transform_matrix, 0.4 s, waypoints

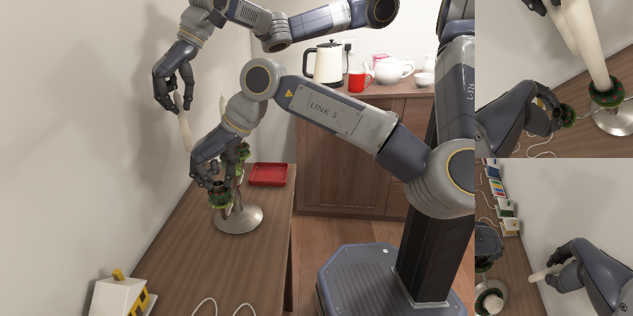R 630 122 1104, 0 0 -100, 89 46 0, 11, tips 15 32 125, 24 58 125, 6 58 126, -10 41 61, -21 40 55. L 550 242 970, -1 0 -100, -100 8 1, 21, tips 14 -29 125, 24 -65 125, 7 -64 125, -10 -41 58, -21 -40 53. Base. Camera 465 731 1288, 7 -88 -48, -99 -2 -11
right matrix: -0.464 0.886 0.003 0.630 0.886 0.464 -0.001 0.122 -0.002 0.002 -1.000 1.104; gripper: 0.011; thumb: 0.015 0.032 0.125; index: 0.024 0.058 0.125; middle: 0.006 0.058 0.126; ring: -0.010 0.041 0.061; little: -0.021 0.040 0.055
left matrix: -0.084 -0.996 -0.010 0.550 -0.996 0.084 -0.003 0.242 0.004 0.010 -1.000 0.970; gripper: 0.021; thumb: 0.014 -0.029 0.125; index: 0.024 -0.065 0.125; middle: 0.007 -0.064 0.125; ring: -0.010 -0.041 0.058; little: -0.021 -0.040 0.053
base: 0.000 0.000 0.000

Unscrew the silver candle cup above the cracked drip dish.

right matrix: -0.464 0.886 0.003 0.630 0.886 0.464 -0.001 0.122 -0.003 0.002 -1.000 1.104; gripper: 0.000; thumb: 0.015 0.036 0.124; index: 0.023 0.056 0.125; middle: 0.006 0.056 0.125
left matrix: 0.154 -0.988 0.001 0.551 -0.988 -0.154 -0.004 0.241 0.004 -0.001 -1.000 0.971; gripper: 0.006; thumb: 0.017 -0.041 0.122; index: 0.023 -0.060 0.124; middle: 0.006 -0.059 0.123; ring: -0.010 -0.042 0.057; little: -0.021 -0.041 0.052
